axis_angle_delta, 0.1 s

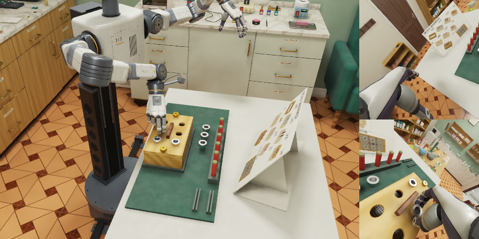R 447 -139 968, 1 0 -100, 68 -74 1, 27, tips 15 26 124, 24 68 125, 6 68 125, -10 43 56, -22 42 51. L 403 425 1193, 0 0 -100, -100 0 0, 96, tips 15 12 123, 21 -106 124, 4 -106 125, -13 -107 122, -28 -104 102. Base. Camera 1189 -981 1810, -50 64 -58, 78 62 2

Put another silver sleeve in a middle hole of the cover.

right position: 0.0 0.0 -0.3; gripper: 1.3; thumb: 0.1 1.6 -0.4; index: -0.1 -0.8 -0.2; middle: 0.0 -0.8 -0.3; ring: 0.0 -0.1 0.0; little: 0.0 0.0 0.0
left position: -0.1 0.0 0.0
base: 0.0 0.0 0.0
